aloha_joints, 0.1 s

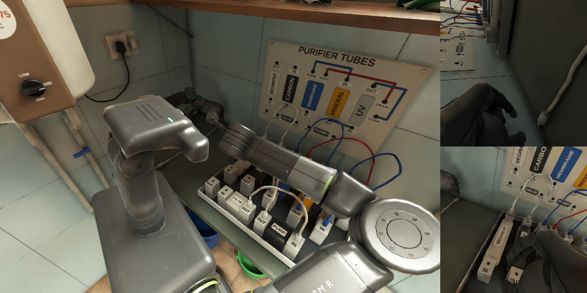R joints 125 14 -83 116 -98 76 -74, 347 117 1106, -7 34 -94, 98 18 0, 30, tips 15 24 124, 24 69 125, 6 69 125, -10 40 66, -21 39 59. L joints 97 76 -93 66 134 -51 -116, 578 552 966, 68 20 -71, -28 96 0, 13, tips 15 -27 124, 15 -67 125, 6 -43 74, -10 -40 66, -22 -39 60. Torso joints 239. Base. Camera 28 -249 1569, 43 63 -65, 82 -57 0
[1.701, 1.333, -1.617, 1.147, 2.343, -0.898, -2.028, 0.14, 0.015, -0.027, 0.124, 0.015, -0.067, 0.125, 0.006, -0.043, 0.074, -0.010, -0.040, 0.066, -0.022, -0.039, 0.060, 2.174, 0.243, -1.440, 2.029, -1.702, 1.327, -1.296, 0.31, 0.015, 0.024, 0.124, 0.024, 0.069, 0.125, 0.006, 0.069, 0.125, -0.010, 0.040, 0.066, -0.021, 0.039, 0.059, 0.239, 0.000, 0.000, 0.000]

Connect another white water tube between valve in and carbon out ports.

[1.702, 1.335, -1.617, 1.154, 2.339, -0.895, -2.023, 0.13, 0.016, -0.027, 0.124, 0.016, -0.067, 0.125, 0.006, -0.044, 0.074, -0.010, -0.040, 0.066, -0.021, -0.039, 0.060, 2.173, 0.246, -1.440, 2.031, -1.702, 1.327, -1.296, 0.31, 0.015, 0.023, 0.125, 0.024, 0.069, 0.125, 0.006, 0.069, 0.125, -0.010, 0.040, 0.066, -0.022, 0.039, 0.059, 0.239, 0.000, 0.000, 0.000]
